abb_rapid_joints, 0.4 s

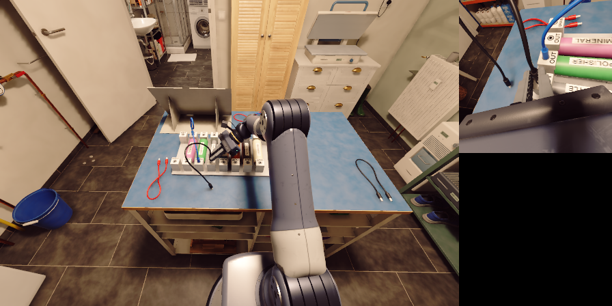R joints -7 58 66 53 83 52, 537 238 104, -33 76 -56, 91 41 1, 12. Torso joints 517. Base. Camera 21 155 692, 68 1 -74, 2 -100 0
MoveAbsJ [-7.0,57.7,66.3,53.4,83.3,52.2], vmax, fine, tool0;
g_MoveTo 12.4;
Set_torso [516.9];
Set_base [0.0,0.0,0.0];

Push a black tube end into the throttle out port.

MoveAbsJ [-7.0,58.7,66.3,53.7,82.7,51.2], vmax, fine, tool0;
g_MoveTo 0.3;
Set_base [-0.1,0.0,0.0];
